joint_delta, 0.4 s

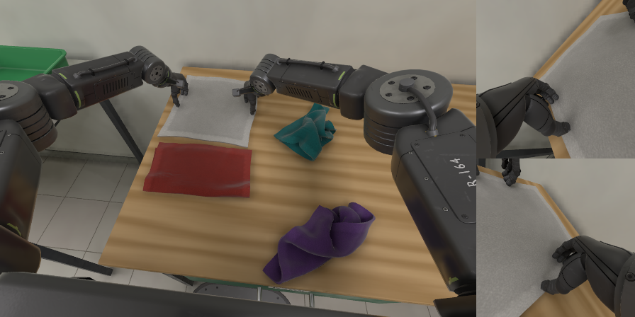R joints 88 3 -113 52 77 -40 45, 678 27 817, -1 0 -100, 95 31 0, 46, tips 13 10 105, 18 69 105, 4 68 105, -10 69 103, -23 70 92. L joints 82 38 -98 63 74 -41 27, 691 259 816, 0 0 -100, -99 13 0, 46, tips 12 -10 104, 18 -69 105, 4 -69 105, -10 -69 103, -23 -70 91. Torso joints 646. Base. Head 6 55. Camera 127 9 1305, 57 6 -82, 10 -99 0

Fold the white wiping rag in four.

R495498500494498503499501t500500500i500500500r500499500l500500500 L495495501490501505496501t500500500i500500501m500499501r500500500l500500500 B500500500
